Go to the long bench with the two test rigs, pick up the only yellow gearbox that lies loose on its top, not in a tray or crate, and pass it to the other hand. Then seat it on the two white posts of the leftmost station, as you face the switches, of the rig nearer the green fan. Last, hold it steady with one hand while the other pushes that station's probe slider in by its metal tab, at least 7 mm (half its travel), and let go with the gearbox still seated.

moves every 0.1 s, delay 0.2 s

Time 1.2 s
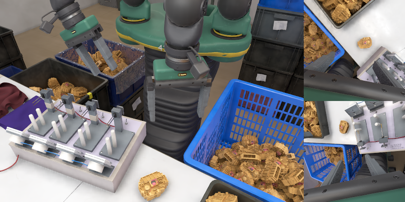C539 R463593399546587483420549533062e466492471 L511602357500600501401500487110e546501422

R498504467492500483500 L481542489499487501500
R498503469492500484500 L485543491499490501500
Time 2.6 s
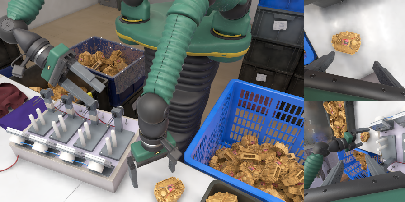C539 R461597375576558470446581521062e444515452 L498654349500600500409500458110e528536403

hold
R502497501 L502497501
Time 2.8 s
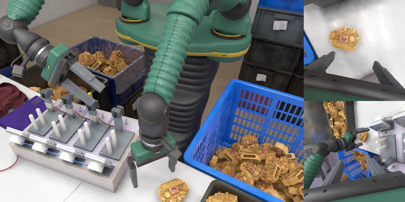C539 R461597375576558470446581521062e444515452 L498653350500600500409500458110e528536403

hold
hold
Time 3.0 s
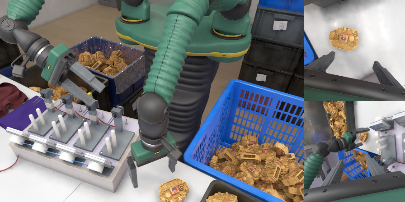C539 R461597375576558470446581521062e444515452 L498653350500600500409500458110e528536403

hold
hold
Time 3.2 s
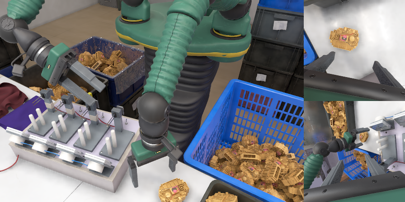C539 R461596375576558470446581521062e445515452 L498653350500600500409500458110e528535403

L508499498
L516499495
L526500491500501500500
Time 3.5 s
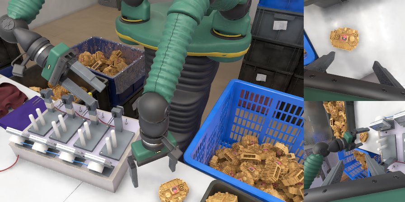C539 R461596375576558470446581521062e445515452 L498653350500600500409500458110e528535403

L532503488
L529510489500501500500
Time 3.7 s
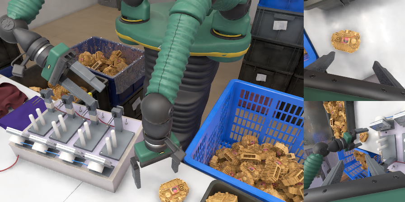C539 R461596375576558470446582521062e445515452 L501653348500600500409500458110e530535402

L522518493
L512523497
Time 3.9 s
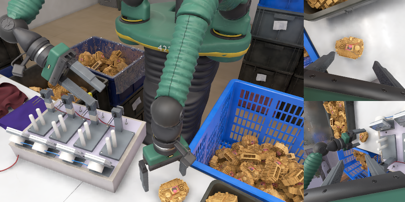C539 R461596375576558470446581521062e445515452 L508654346500600500409500459110e533535400

L504524500500500500500
L500521501
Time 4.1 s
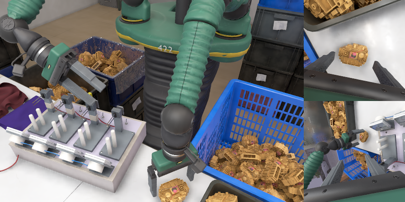C539 R461596375576558470446581521062e444515452 L512658344500600500408500460110e535537398

L500516501
L500508500
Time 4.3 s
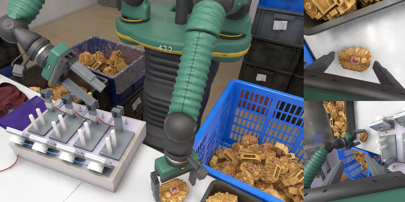C539 R461596375576558470446581521062e445515452 L514663344500600500408500460110e535541396

hold
hold
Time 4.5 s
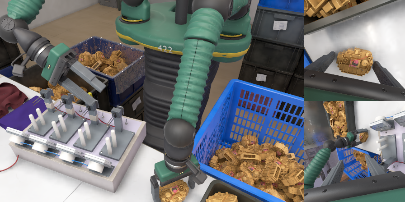C539 R461596375576558470446581521062e445515452 L513667343500600500408500460110e535544396

L501498501500500500476
hold
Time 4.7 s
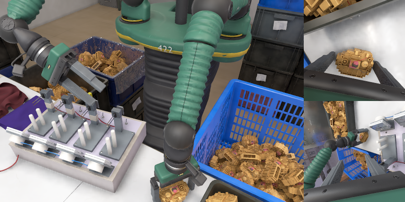C539 R461596375576558470446581521062e445515452 L513668343500600500408500460110e535545396

hold
hold
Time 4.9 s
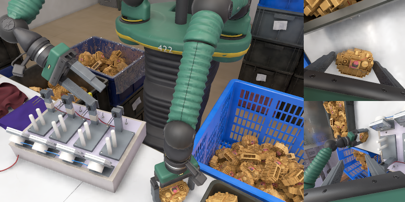C539 R461596375576558470446581521062e445515452 L513668343500600500408500460103e535545396

hold
hold
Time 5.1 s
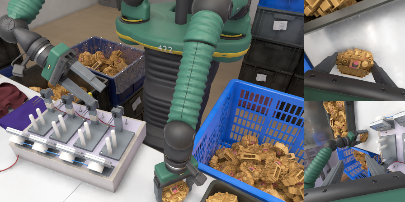C539 R461596375576558470446581521062e445515452 L513668343500600500408500460090e535545396

L501491501
L500481501500501501500
L499468502500504501500
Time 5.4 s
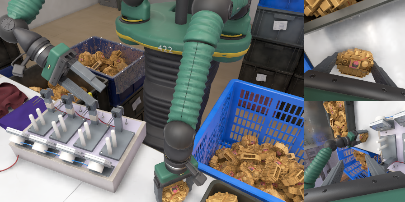C539 R461596375576558470446581521062e445515452 L513668343500600500408501460090e535545396

L498460503501508502500
R502498501 L497461504501512503500
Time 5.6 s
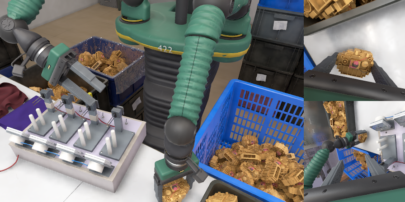C539 R461596375576558470446581521062e445515452 L513663343500600500408500461090e535542396

R503499500 L496468504501516504500
L495474504501518505500
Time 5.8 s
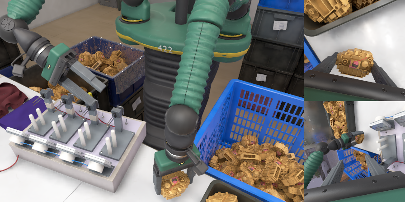C539 R461596375576558470446581521062e444515452 L512655344498600500405498468090e537536398

R503499500 L495478504501518505500
R504499499 L495481505501518505500
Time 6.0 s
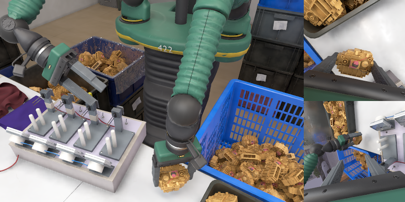C539 R462596375576558470446581521062e445515452 L511649345495600501402495480090e539531399

R504499499 L495482504501517505500
R504500499 L495484504500517505500
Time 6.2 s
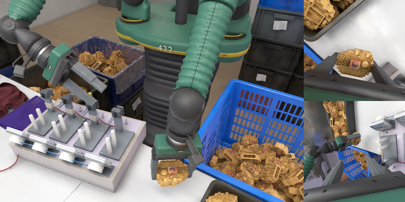C539 R462597374576558470446581521062e445515452 L510645345492600503401492493090e542528399

R505500498 L494485505499518505500
R506500498 L494486505499518505500
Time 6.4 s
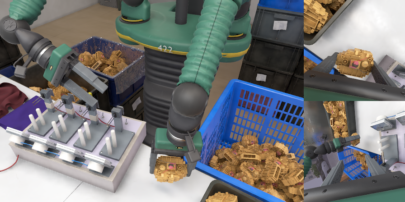C539 R463597374576558470446581521062e445515452 L509641346488599505401488506090e545526399

R506500498 L495486504499517506500
R507500497 L495486504499517506500
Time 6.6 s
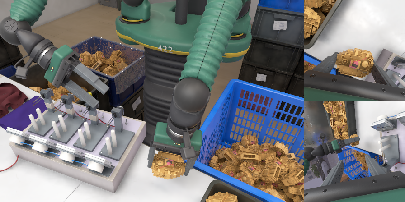C539 R464597373576558470446581521062e445515451 L508638347486599505403485520090e547524399

R508500497 L495487505499517506500
R508500497 L495488505498517506500
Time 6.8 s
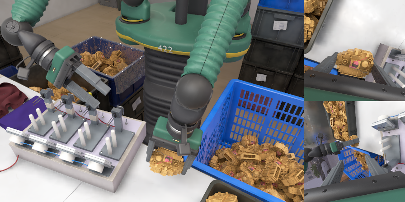C539 R465597372576558470446581521062e446515451 L507636348482598506407481532090e550523399

R508500496 L494488505498517506500
R508500496 L494488505498517506500
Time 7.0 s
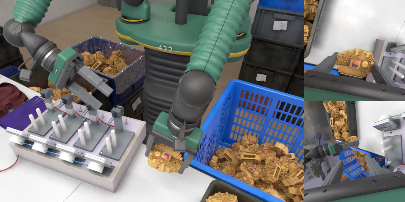C539 R467598371576558470446581521062e446516450 L505633349479597508413477544090e552522399

R509501496 L494489504497517506500
R509501495 L495489504497517506500
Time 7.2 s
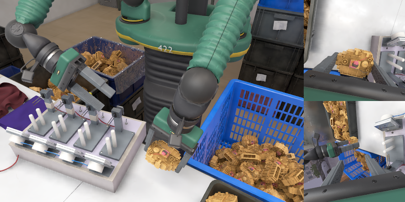C539 R468598370576558470446581521062e447516450 L504631350476597509420475555090e555521398

R510501495 L495489505497517507500
R510501495 L495489505496517507500
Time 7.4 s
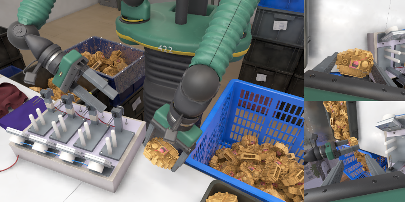C539 R470599369576558470446581521062e447516449 L503629350473596510429473565090e557521398

R510501496500499499500 L494490505496516507500
R509500496 L494490504496516506500
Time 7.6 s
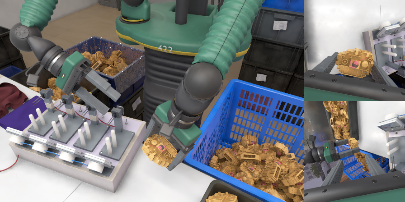C539 R472599368576558470446581521062e448517449 L501627351469594512440471574090e559520398

R509500496 L495490504496516507500
R508500496 L494490505495516507500
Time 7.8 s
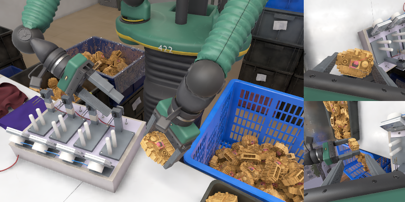C539 R474600367577557471446582521062e448517448 L500625352466593513450471582090e562520398

R508501497 L495490505495516507500
R507501497 L495490505495516507500
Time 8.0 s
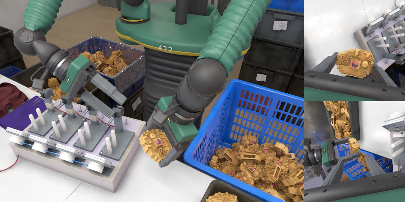C539 R476600365577557471447582521062e449518447 L499623352463592514462472588090e564520397

R506500497 L494490505495516507500
R506500497 L494491505494516507500
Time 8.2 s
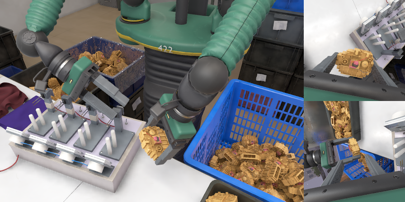C539 R477601365577557471447582521062e449519446 L498622353461591515475474593090e566520397

R506500498 L494491505494516508500
R505500499 L495491504494515508500
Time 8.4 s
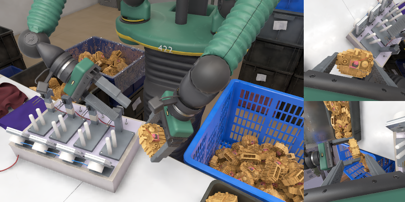C539 R479601364577557471446582521062e450519446 L496620354458589516487476596090e568521397

R505499499 L495490504494515508500
R504499499 L494490505493515508500
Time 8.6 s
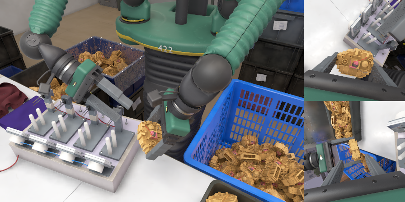C539 R480601363577557471446582521062e450519445 L495618355455587518500480598090e570521396

R503499499 L494491505493515508500
R502499499 L494491505493514507500
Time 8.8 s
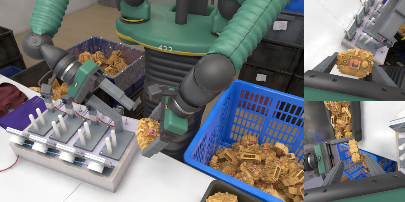C539 R481601362577557471446582521062e451519445 L494616355452586519512486598090e573522396

R502499500 L495492504494512507500
R502499500 L496494504495509505500
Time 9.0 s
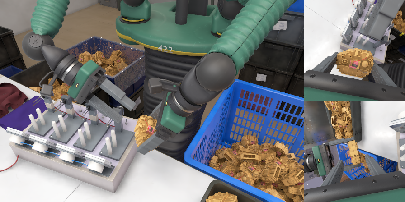C539 R481602362577557471446582521062e451520444 L493615356449584520524492597090e575523395

L498495503497506504500
R501499501 L499496502498503502500
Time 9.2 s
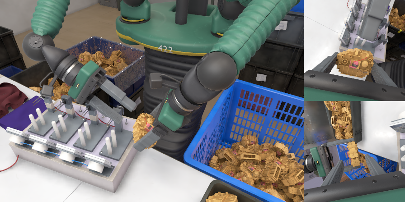C539 R482602362577557471446582521062e451520444 L492614357447582520532497595090e576524395

hold
hold
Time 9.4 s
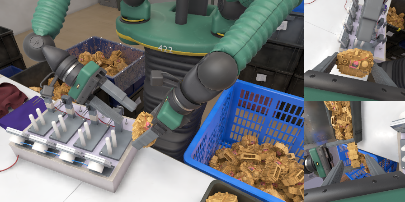C539 R482602361577557471446582521062e451520444 L491613357446581521536500593090e577524395

hold
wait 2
R499498502 L499499502
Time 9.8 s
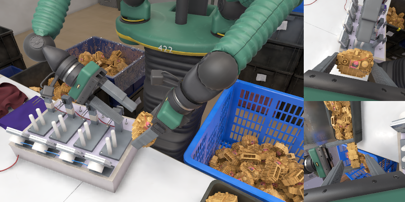C539 R482602361577557471446582521062e451520444 L491613357446581521536500593090e578524395

hold
hold
R500498502
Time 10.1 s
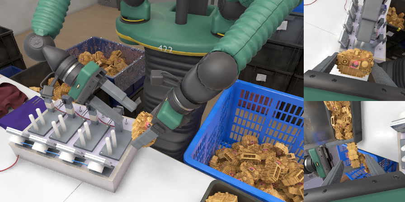C539 R482602362577557471446582521062e451520444 L491613357446581521536500593090e578524395

hold
R501499501500500500491
R504502500
